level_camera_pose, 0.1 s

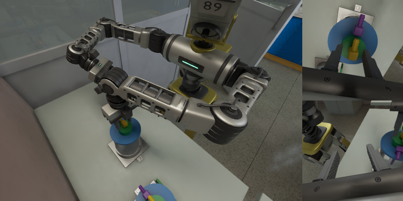R -114 406 454, 85 47 -24, -27 0 -96, 58. L -88 461 287, 0 100 1, 72 0 70, 42. Base. Camera 684, 3 75 66, 100 -4 0
R472602363585547476473500404058 L478615322500600501572500570042 B500500500

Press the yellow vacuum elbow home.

R472602364 L478607322499600501572500570042
